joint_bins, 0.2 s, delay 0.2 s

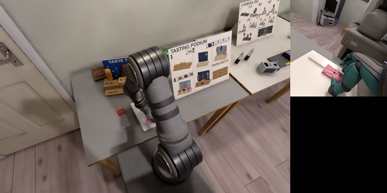R joints -8 37 -2 119 -14 64 -160, 300 -47 30, 2 -34 -94, -100 -5 0, 29, tips 13 11 91, 13 67 91, 5 37 62. Torso joints 541. Base. Head -23 55. Camera 6 131 722, 52 -22 -82, -39 -92 0

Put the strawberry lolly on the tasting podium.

128 131 128 126 128 126 128 91 128 128 128 128 128 128 128 128 128 128 128 128 128 128 128
